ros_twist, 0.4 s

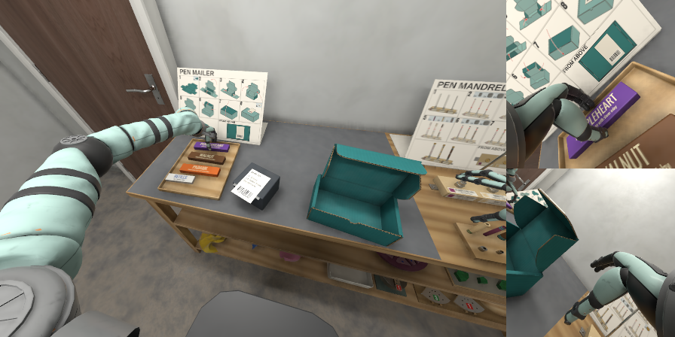R 471 -400 1004, 53 25 -81, 74 34 58, 81, tips 13 -10 103, 18 89 104, 4 89 105. L 674 359 872, 0 0 -100, -100 -6 0, 45, tips 13 -11 105, 17 -68 105, 4 -68 105. Base. Camera 149 21 1353, 65 19 -74, 24 -97 -3

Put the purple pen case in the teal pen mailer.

right_twist: {linear: {x: 0.000, y: 0.000, z: 0.000}, angular: {x: 0.00, y: 0.00, z: 0.00}}
right_gripper: {position: 0.081}
right_thumb: {thumb_x: 0.000, thumb_y: 0.000, thumb_z: 0.000}
right_index: {index_x: 0.000, index_y: 0.000, index_z: 0.000}
right_middle: {middle_x: 0.000, middle_y: 0.000, middle_z: 0.000}
left_twist: {linear: {x: -0.001, y: -0.001, z: -0.020}, angular: {x: 0.00, y: 0.00, z: 0.00}}
left_gripper: {position: 0.045}
left_thumb: {thumb_x: 0.000, thumb_y: 0.000, thumb_z: 0.000}
left_index: {index_x: 0.000, index_y: 0.000, index_z: 0.000}
left_middle: {middle_x: 0.000, middle_y: -0.002, middle_z: 0.000}
cmd_vel: {linear: {x: 0.000, y: 0.000}, angular: {z: 0.000}}
